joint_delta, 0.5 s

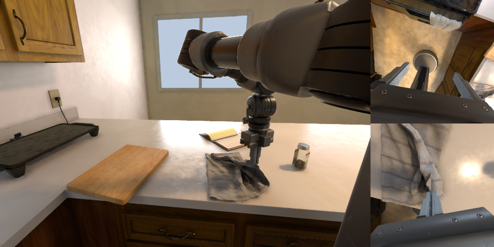R joints 100 56 103 115 68 -4 -18, 48 -652 89, 0 -1 -100, -88 -48 1, 3. L joints 149 -11 -128 91 -33 56 -158, 456 -45 405, 0 0 -100, 0 -100 0, 110. Torso joints 866. Camera 249 -50 432, 9 -95 -31, -100 -8 -2

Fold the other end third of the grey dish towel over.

R461343593618475424451503 L500500501500500500501500
